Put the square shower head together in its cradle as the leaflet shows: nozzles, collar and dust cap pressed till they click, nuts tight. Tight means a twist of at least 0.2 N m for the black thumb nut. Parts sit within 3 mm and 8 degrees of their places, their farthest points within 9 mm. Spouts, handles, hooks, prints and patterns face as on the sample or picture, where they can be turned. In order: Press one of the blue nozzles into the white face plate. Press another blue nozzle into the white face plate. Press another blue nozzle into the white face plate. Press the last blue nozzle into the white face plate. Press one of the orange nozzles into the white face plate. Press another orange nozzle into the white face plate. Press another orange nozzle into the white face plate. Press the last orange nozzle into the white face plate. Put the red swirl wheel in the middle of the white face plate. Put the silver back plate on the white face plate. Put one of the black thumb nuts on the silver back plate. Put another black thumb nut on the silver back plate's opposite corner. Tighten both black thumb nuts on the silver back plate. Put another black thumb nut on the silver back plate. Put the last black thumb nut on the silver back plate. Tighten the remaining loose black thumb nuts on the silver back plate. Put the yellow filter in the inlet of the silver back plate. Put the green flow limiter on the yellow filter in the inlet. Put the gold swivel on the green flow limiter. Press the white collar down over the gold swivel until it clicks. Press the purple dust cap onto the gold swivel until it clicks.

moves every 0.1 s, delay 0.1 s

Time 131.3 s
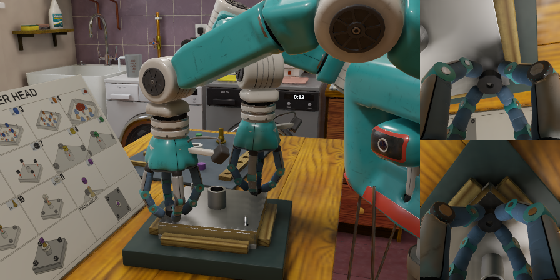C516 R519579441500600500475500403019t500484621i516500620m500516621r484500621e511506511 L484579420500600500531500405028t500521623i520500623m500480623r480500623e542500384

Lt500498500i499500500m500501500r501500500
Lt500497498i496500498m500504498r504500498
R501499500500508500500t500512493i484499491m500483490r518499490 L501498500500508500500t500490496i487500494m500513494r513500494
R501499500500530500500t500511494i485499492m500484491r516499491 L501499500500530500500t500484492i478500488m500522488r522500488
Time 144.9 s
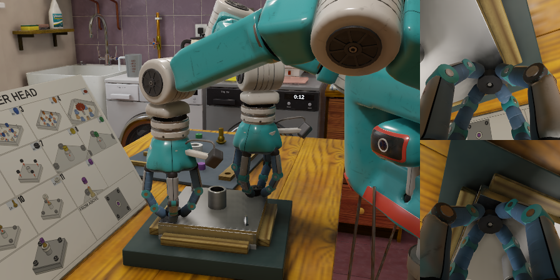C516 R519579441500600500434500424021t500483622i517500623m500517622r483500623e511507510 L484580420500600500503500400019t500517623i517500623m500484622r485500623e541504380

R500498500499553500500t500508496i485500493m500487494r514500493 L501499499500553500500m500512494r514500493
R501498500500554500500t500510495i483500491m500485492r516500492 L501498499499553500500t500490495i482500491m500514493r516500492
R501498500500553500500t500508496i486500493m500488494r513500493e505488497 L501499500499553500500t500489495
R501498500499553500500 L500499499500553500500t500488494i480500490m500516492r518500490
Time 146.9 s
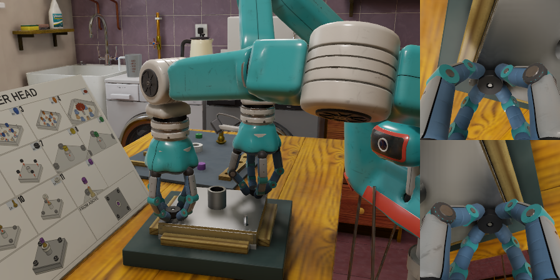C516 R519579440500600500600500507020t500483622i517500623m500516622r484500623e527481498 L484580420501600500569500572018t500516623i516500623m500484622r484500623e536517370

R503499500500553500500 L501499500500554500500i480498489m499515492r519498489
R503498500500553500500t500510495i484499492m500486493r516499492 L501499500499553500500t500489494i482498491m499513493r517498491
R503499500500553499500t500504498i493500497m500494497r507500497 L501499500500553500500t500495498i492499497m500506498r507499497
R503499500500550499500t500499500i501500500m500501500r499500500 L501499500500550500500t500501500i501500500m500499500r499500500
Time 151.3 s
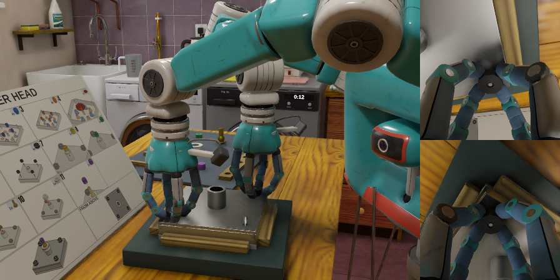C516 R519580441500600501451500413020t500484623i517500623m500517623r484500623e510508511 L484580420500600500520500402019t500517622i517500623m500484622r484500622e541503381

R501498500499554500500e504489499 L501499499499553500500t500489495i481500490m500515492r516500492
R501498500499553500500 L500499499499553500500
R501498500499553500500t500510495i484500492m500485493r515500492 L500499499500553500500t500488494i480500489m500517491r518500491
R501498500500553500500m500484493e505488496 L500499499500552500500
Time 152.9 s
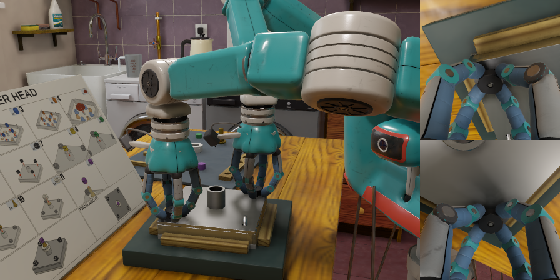C516 R519580441500600500549500587019t500484623i517500623m500517623r484500623e520489504 L484580420500600500480500598019t500517622i517500623m500485622r484500623e537515371

R502498500500553500500 L500499500499553500500
R502498501500553500500e514485489 L501499500499553500500e500503499
R502498501500553500500 L501499500500553500500
R503498501500553500500 L501499500500553500500i480501490m501516491r518501490
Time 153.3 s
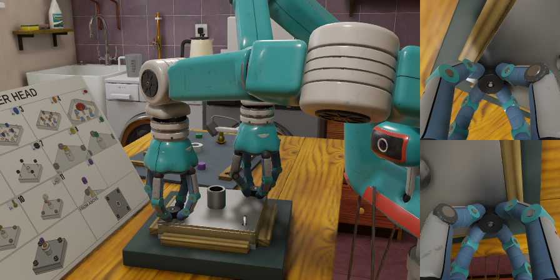C516 R519580440500600500596500526019t500484623i517500623m500517623r484500623e525483500 L484580420500600500555500583019t500517622i517500623m500485622r485500623e536517370

R503499501500553500500 L501499500500554500500i480501490m501516491r518501490
R503499501500554500500 L501499500499554500500i480501490m501516491r518501491
R503498500500553500500t500511494i483500491m501484491r517500491 L501499500499553500500t500489495i483501492m501514493r515501492
R503499500500553500500t500505498i493500497m500493497r507500497 L501499500499553500500t500495498i493501497m500506497r507501497
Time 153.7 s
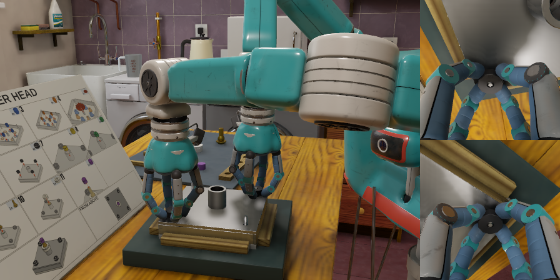C516 R519580441499600500587500450019t500484623i517500623m500517623r484500623e532477494 L484580420500600500598500519019t500517622i517500623m500485622r485500623e536519369

R503499500500550499500t500499500i501500500m500501500r499500500 L501500500500550500500t500501500i501500500m500499500r499500500
R503499500500518499500t500498500i502500500m500502500r498500500 L501500500500518500500t500502500i502500500m500498500r498500500
R503499500500476500500t500497500i503500500m500503500r498500500 L501500500500477500500t500503500i503500500m500497500r497500500
R502499501500452500500t500497500i504500500m500504500r497500500 L501500500500453500500t500504500i504500500m500497500r496500500e501492503
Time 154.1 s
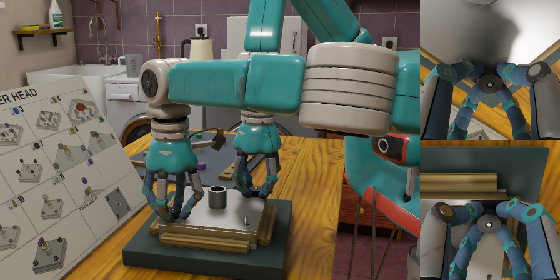C516 R519580440500600500558500419024t500481623i518500623m500518623r481500624e537474489 L484580420500600500597500477023t500519623i519500623m500483623r483500623e536521369

R501499500500447500500t500494499i506500500m500506500r493500499 L501499500500447500500t500507500i507500500m500493500r492500500
R500499500501447500500m500505500r493500499 L501499501500446500500t500507500i507500500r491500500
R500498500501448500500t500497500m500504500r496500500 L501499501500447500500t500507500i507500500
R500498500500447500500i502500500e486512512 L501499501500447501500i505500501r495500501
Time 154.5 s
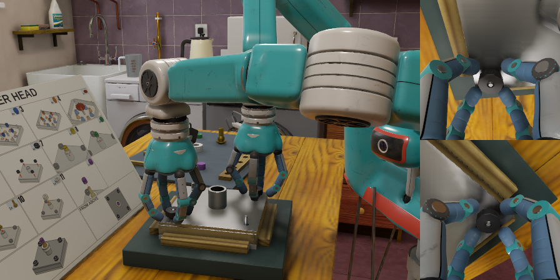C516 R519580441500600500599500483035t500475623i524500623m500523623r475500623e530479496 L484580420500600500586500551035t500526623i524500623m500477623r476500623e536518370

R500499501500447500500 L501499500500447501500t500502501
R501499500500447500500 L501499500501447501500t500498500i496500499m500505499r504500499
R501499500500447500500 L501499500501446500500t500491497i487500495m500512495r513500495
R500498500500447500500 L501499501501446500500t500486495i480500492m500519492r519500492
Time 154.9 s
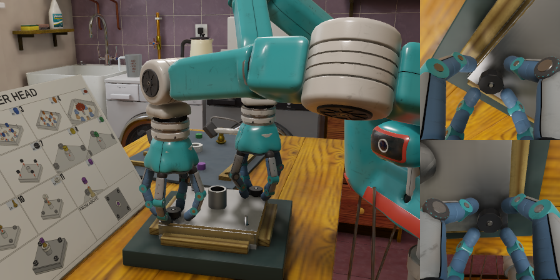C516 R519580440500600500582500558037t500475623i525500623m500525623r475500623e524484501 L484580420500600500524500597036t500527623i526500623m500478622r475500622e537516370

R501498501500448500500e490512508 L500499501500447501500t500488496i482500493r517500493
R501498501500447500500 L501498501500447501500t500504503i508500504m500491504r493500504
R501499501500446500500 L501497501500447501500t500507504i511500505m500488504r491500504
R500500500500446500500 L500498501501447500500t500507503i513500504m500486504r490500504
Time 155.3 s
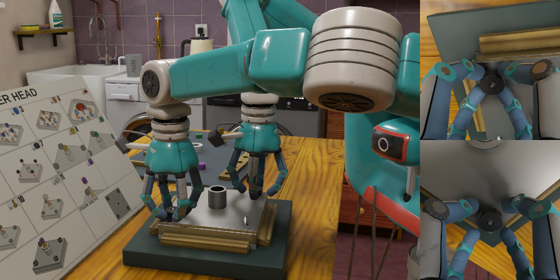C516 R519579441500600500517500599037t500475623i525500623m500525623r475500623e519490505 L484580420500600500449500586026t500521622i519500621m500482621r480500622e537514371

R500499500500447500500e493513505 L500499500501446500500t500503501i506500501m500494501r495500501
R501498500501448500500 L501499500500447500500i501500500
R501498500501447500500 L502499501500447500500t500499499i498500499r498500500
R500499500500447500500e494511504 L501499501500447501500m500501500e503491506
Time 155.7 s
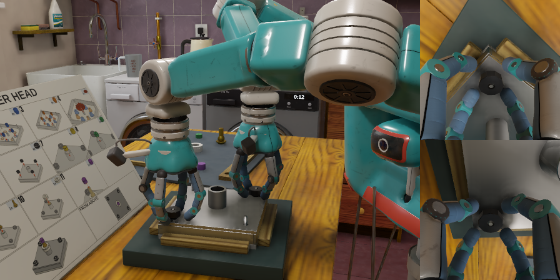C516 R519579441500600501442500582037t500475623i525500623m500525623r475500623e516496507 L484580420500600500403500524039t500526624i527500624m500473623r474500623e538512373

R500499500500447500500 L500499500500447501500
R501498500500447500500 L501499500500446500500m500501500
R501499500500447500500e495511504 L501499500501447500500r501500500
R501499500501447500500 L500499500500447500500
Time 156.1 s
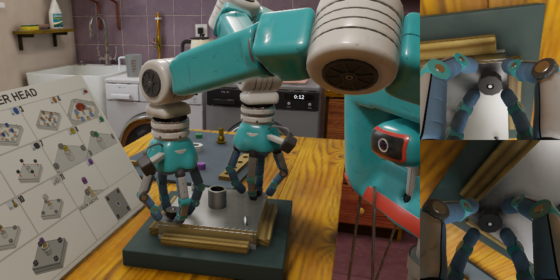C516 R519579440500600500401500517037t500475623i525500623m500525623r475500623e513501509 L484580420500600500415500448037t500525623i526500623m500475623r473500623e539509375

R501498501501447500500 L501499500500447500500
R501498500500447500500e496510503 L501498501500447501500
R500499500500447500500 L501498500500447501500
R501499500501447500500e497508501 L501498500501447500500e504491510
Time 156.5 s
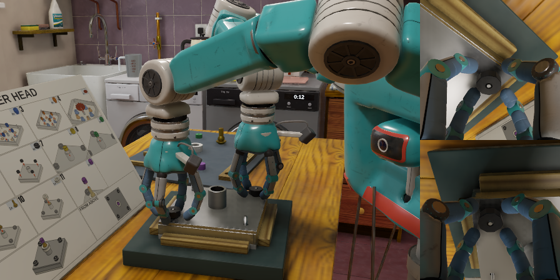C516 R519579441500600500418500442037t500475623i525500623m500525623r475500623e511506510 L484580420500600500476500403037t500525623i526500623m500475623r474500623e540506377

R501499500501447500500t500503500i498500500m500498500r503500500 L501499501501447500500t500498500i498500500m500502500r503500500
R501499500500446500500t500505500i495500500m500495500r506500500 L501498501500447500500t500496500i496500500m500505500r505500500
R500499500500448500500t500505500e498506502 L500498500500448500500t500496500i496500500r505500500
R501498501501465500500t500505500i495500500m500495500r506500500 L500498500500465500500t500496500i496500500m500505500r505500500
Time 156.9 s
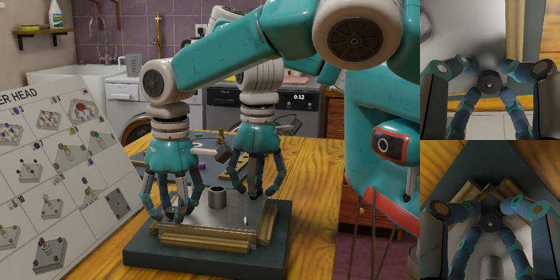C516 R519580441500600500483500401031t500478623i523500623m500523623r478500623e510510511 L484580420500600500552500414032t500523623i523500623m500477623r477500623e541502382

R501498500501485501500t500505500i495500500m500495500r506500500 L501498500500485500500t500496500i496500500m500505500r505500500
Rt500505500i495500500m500495500r506500500 Lt500496500i496500500m500505500r505500500
R501499500500500500500t500505500i495500500m500495500r506500500 Lt500496500i496500500m500505500r505500500
R501499500500502500500t500503498i496500498m500496498r505500498 L501499500500502500500t500496500i495500500m500505500r506500500
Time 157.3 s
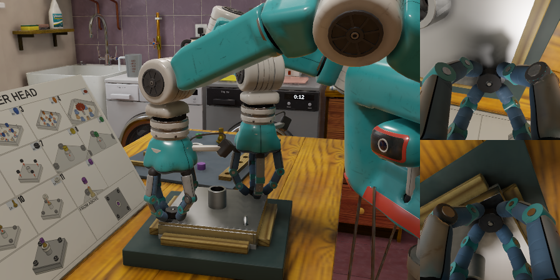C516 R519579441499600500505500400022t500483624i518500624m500518624r483500624e510510511 L484580420500600500570500428022t500518623i519500623m500482623r482500623e542501384

R501499500499518500500t500511493i483500491m500484491r517500490 L501499500500518500500t500501500i501500500m500500499r506500500
R501499500499538500500t500520487i472500481m500472481r529500480 L501500500500539500500t500494497i490500496m500510495r510500495
R501499500499550500500t500521487i471500480m500472481r529500479 L501500500500550500500t500484491i478500487m500523486r522500486
R501498500499553500500t500518490i474500484m500475485r526500483e503491498 L502499500500553500500t500477486i467500477m500532477r531500476
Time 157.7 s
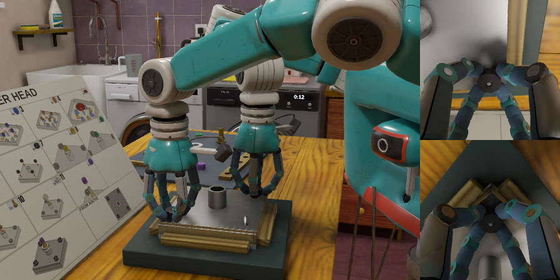C516 R519580441500600500469500405018t500485622i517500623m500516622r485500623e510509511 L483580420500600500538500408020t500517623i518500623m500484623r485500624e541502382

R501498500499553500500 L502499500499553500500t500476484i465500474m500535473r533500473
R501498500500554500500t500517490 L502499499499553500500i466500475m500534474r533500473
R501498500500553500500e504490497 L501498499500553500500
R501498500499554500500 L501498499500554500500
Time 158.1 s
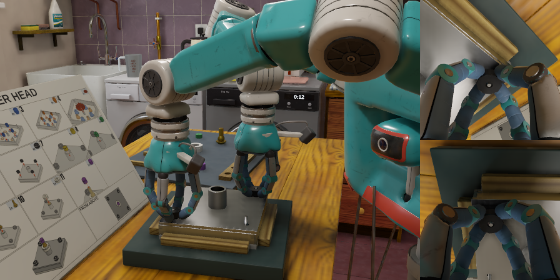C516 R519580441500600500411500455018t500485622i517500622m500516622r485500623e511506510 L484580420500600500462500407017t500516622i517500622m500485622r486500623e540505378

R500498500499554501500 L501498499499553500500
R500498500500553500500e505488496 L501498499499552500500
R501498499500553500500t500520488i472500481m500473482r528500480 L500499499500553500500
R501498500499553501500t500522486i469500478m500470479r531500477 L500499499500554500500
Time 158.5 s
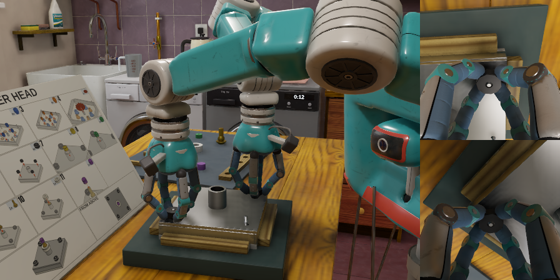C516 R519580441500600500405500532018t500485622i516500622m500516622r485500623e513501509 L484580420500600500408500461017t500516622i517500622m500485622r486500623e539508375

R501498500499553501500 L500499499499554500500
R500498500500554500500t500519488i472500481m500473482r528500480e507487495 L500499499499553500500
R501498500500553500500r528500481 L500499498500552501500
R501498500499553500500 L500499498500553501500
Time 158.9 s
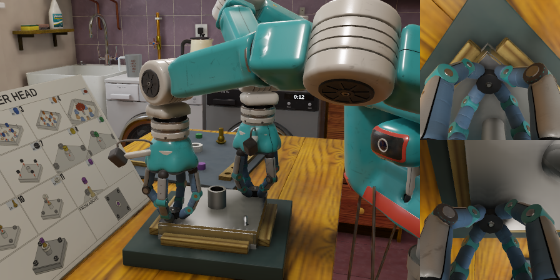C516 R519580441500600500455500590018t500485622i516500622m500516622r485500623e515497507 L484580420501600500408501538017t500516622i517500622m500485622r486500622e538512373

R501498500499554500500 L500499499499554500500
R501498500500554500500e509485492 L499499499499553500500
R502498500500553500500t500521488i470500480m500471481r529500479 L499499499500553500500
R502499501500554500500t500523485i467500476m500468477r532500475 L499499499500554500500
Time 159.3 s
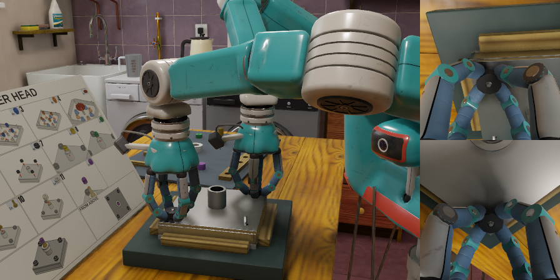C516 R519580440500600500532500595018t500485622i517500622m500516622r485500623e518491505 L484580420500600500462500593017t500516622i517500622m500485622r486500622e537515371

R502499501500554500500t500524484i466500474m500467475r533500474 L500499499500553500500
R502498501500554500500e513484489 L500499499500553501500e500503498
R502498501500553500500 L500499499499553501500
R502499501500553500500 L500499499499552500500
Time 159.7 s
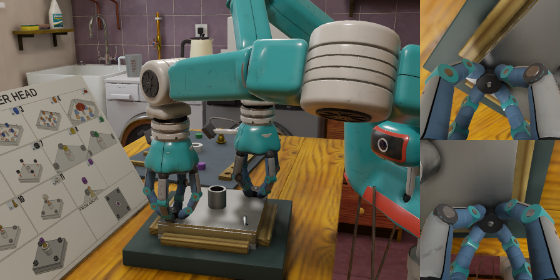C516 R519580440500600500589500545018t500485622i516500622m500516622r485500623e523485501 L484580420500600500539500592017t500516622i517500622m500485622r486500622e536517370

R502499501500543500500 L499499499500542500500
R502498501500529500500 L500499499500528500500
R502499501500522499500 L500499499500520500500
R502499501500520499500 L500499500500517500500
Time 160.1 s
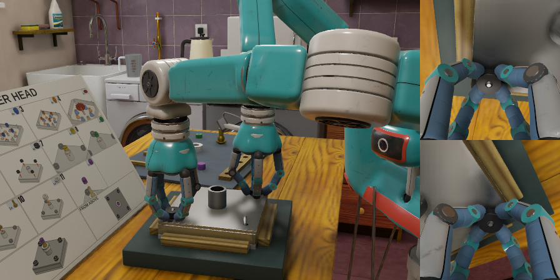C516 R519580440499600499600501493018t500485622i516500622m500516622r485500623e527481498 L484580420500600500581500558017t500516622i517500622m500485622r486500622e536519369

R501498500500497500500 L501498500500497500500
hold
hold
hold
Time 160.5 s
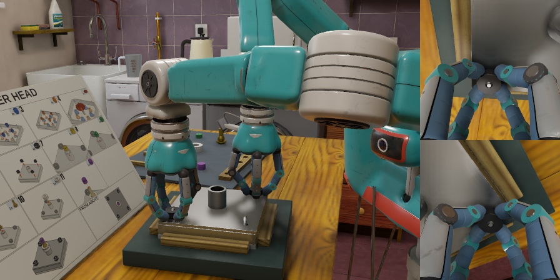C516 R519580440500600499600500493018t500485622i516500622m500516622r485500622e527481498 L484580420501600500582499557017t500516622i517500622m500485622r486500622e536519369

hold
L501499500500517500500
L501499500500535500500
L501499500500543500500
L501499500500543500500
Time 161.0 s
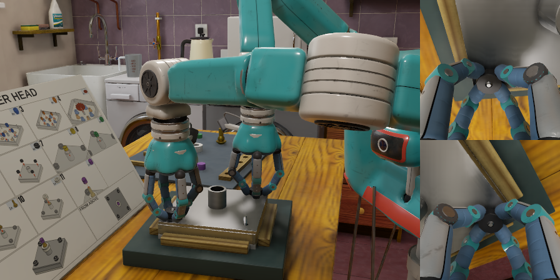C516 R519580440500600499600500493018t500485622i516500622m500516622r485500622e527481498 L484580420500600500593500536017t500516622i517500622m500485622r486500622e536520369

L502499500500543500500m501534474r532500474
L502499500499543500500m501534474
L502499500499544500500t500477485m501534474
L502499500500542500500m501534474
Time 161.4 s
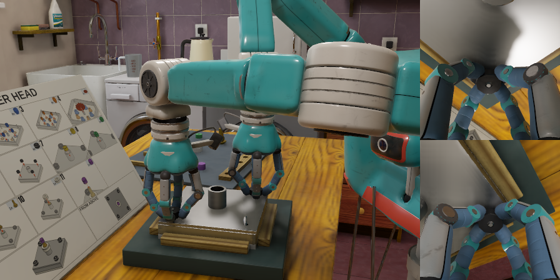C516 R519580440500600499600500493018t500485622i516500622m500516622r485500622e527481498 L484580420500600500597500474017t500516622i517500622m500485622r486500622e536521369

L502499500500527500500m501534474
Lm502534474
Lm502534474
R501498500500500500500 L501498500500500500500m502534474
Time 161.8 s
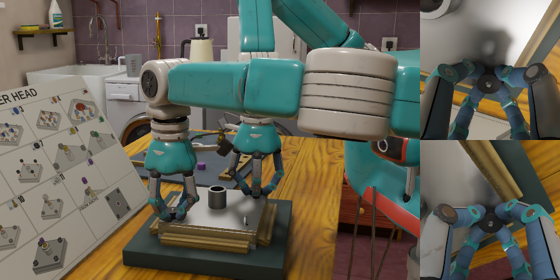C516 R519580440500600499600500493018t500485622i516500622m500516622r485500623e527481498 L484580420500600500579501439018t500516622i517500622m500485622r486500622e535522368

Li466499474m502534474
Lm502534474
Lm502534474
Lm502534474
Rt500519488i473499482m501474483r527499482 Lt500482489i473499482m502527482r526499482
R501498500500498500500t500507497i490500496m500490496r510500496 L501497500500498500500t500494497i490500495m501510495r510500495
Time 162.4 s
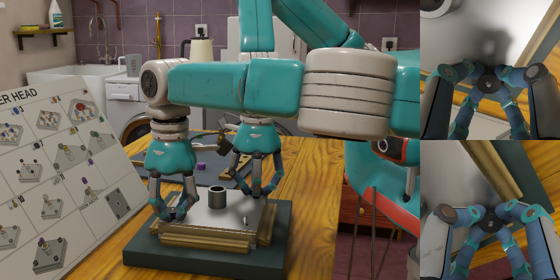C516 R519580440500600499600500494018t500485622i516500622m500516622r485500623e527481498 L483580420500600501580500440018t500516622i517500622m500485622r486500622e535522368

R501497500500495500500t500499500i501500500m500501500r499500500 L501497500500496500500t500501500i501500500m500499500r499500500
Rt500498500i502500500m500502500r498500500 L501497500500497500500t500502500i502500500m500498500r498500500
Rt500497499i503500499m500503499r497500499 Lt500503500i503500500m500497500r497500500
Rt500496499i503500499m500503499r497500499 Lt500504500i503500500m500497500r497500500
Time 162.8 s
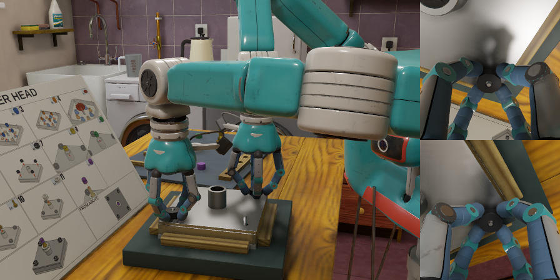C516 R519579440500600499600500498023t500482623i519500623m500518623r483500623e527481498 L483579420500600501583500444023t500518622i520500623m500482623r483500623e536522369

Rt500492500i507500500m500508500r491500500 Lt500507500i507500500m500492500r491500500
Rm500506501 Li505500500
Rm500505501
hold
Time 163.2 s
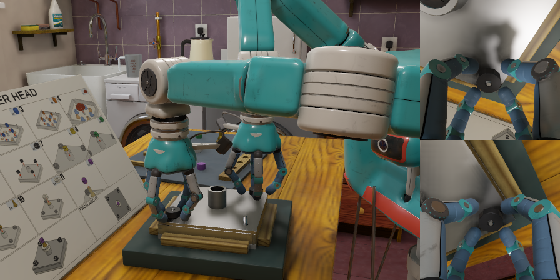C516 R519579440500600499600500498036t500475623i525500623m500524623r476500623e527481498 L483579420500600501582500443036t500525622i525500623m500476623r476500623e536522369

R501494500r499500500 L501494500t500501501
R501485501 L502485500
R499476507500498501500t500502500i497500499m500497499r504500499 L503474499
R496469518500496500500t500507498i490500496m500489496r511500496 L505464496500499501500
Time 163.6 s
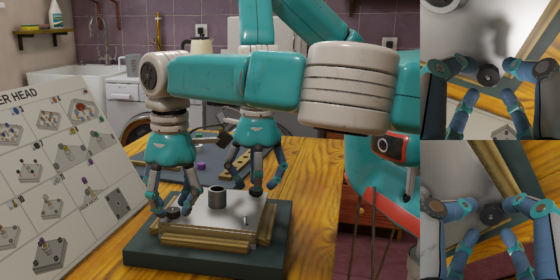C516 R519575441500600499600500499038t500474623i526500623m500526623r474500623e528480500 L484576420500600501582500443039t500526623i526500623m500474623r474500623e536521368

R491473531500494500500t500502500i496500499m500495499r505500499 L507466493500496500500
R486486542500491500500t500498501i503500501m500503501r497500501 L508479490500491500500
R483497549500489500500 L510491489500487500500
R483501550500489500500i504500502 L511495487500486500500
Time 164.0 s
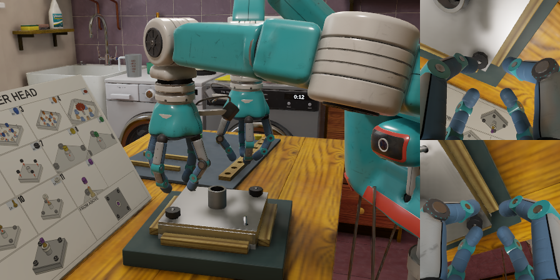C516 R514567455500600499600500509033t500476623i523500622m500522622r478500622e529478515 L486565416499600500587501451039t500526623i526500623m500474623r474500623e538514365

R484501551501490500500e506510546 L512497485500486500500
R484501551501490500500e509511544 L513498484500487500500
R483500549500489500500e510513543 L513498484500487500500
R483501550500489500500e512515542 L513498484500486500500
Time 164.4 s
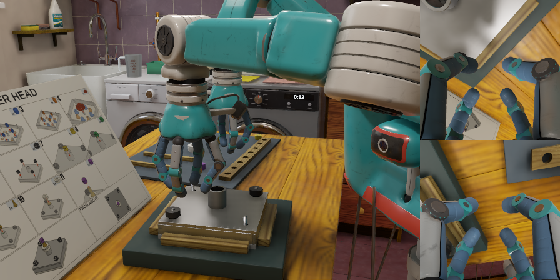C516 R506568477500600499597500525037t500474623i526500623m500525623r475500623e532482536 L491564409499600500595501470039t500526623i526500623m500474623r474500623e540512356

R483501550500489501500e512522542 L513498484500486500500
R483501550501490501500e513525541 L513498484500487500500
R482500551501490500500 L512498484500487500500
R482500550500489500500 L513498484500486499500
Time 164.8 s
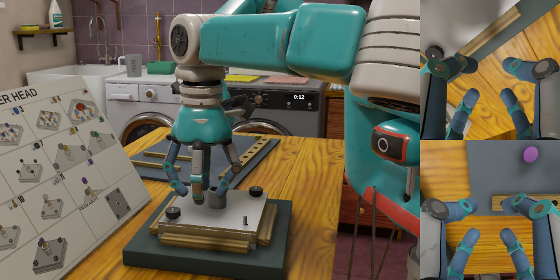C516 R498569499500600499592500540037t500474623i526500623m500525623r475500623e537491555 L496563403499600500599501490039t500526623i526500623m500474623r474500623e543510348

R483501550500489500500 L513498484501486499500
R483501550501489501500 L513498484501487500500
R483500550501489501500 L513498484500487500500
R483500550500489500500 L513497484500486500500
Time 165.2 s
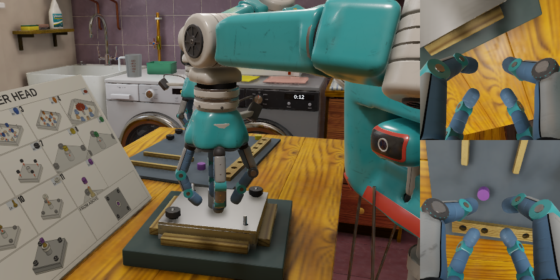C516 R490570521500600500584500554037t500474623i526500623m500525623r475500623e544499567 L502563396499600501599500510039t500526623i526500623m500474623r474500623e547509339

R483501551500489500500 L513497484500486500500
R483501551500489500500 L513498484500486500500
R483500550501489500500 L513498485500487500500e512495486
R482500550500489501500 L513498484500487500500e513494486
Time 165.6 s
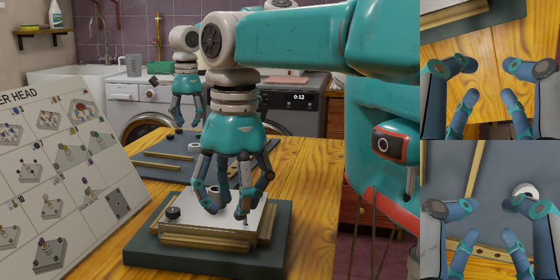C516 R482571543501600499575500567037t500474623i526500623m500525623r475500623e548504572 L507563389499600500595500531039t500526623i526500623m500474623r474500623e552507332

R483501550500489501500 L512498484500487500500e513496486
R483501550500489500500 L513498484500486500500e513498486
R482501550501489500500 L513498484500486500500e514496487
R482502549501489501500 L512498484500487499500
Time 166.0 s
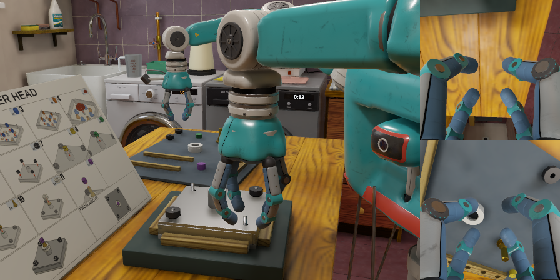C516 R475572565501600499563500578037t500474623i526500623m500525623r475500623e547507572 L512563382499600500587501550039t500526623i526500623m500474623r474500623e558506326

R485510545500490501500 L513498484500487499500
R488522536500492501500 L513498484500487500500
R492528524501495501500 L513498484500486500500
R496525512 L513498484500486500500
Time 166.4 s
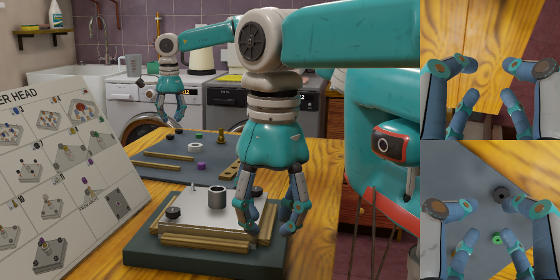C516 R468579582500600500552500585037t500474623i526500623m500525623r475500623e540511569 L517562375500600500575500566039t500526623i526500623m500474623r474500623e565504320

R499516503 L513498485500487500500
R501506500500500500500 L513498484500487500500
L513498484500486500500
L513498484500486500500
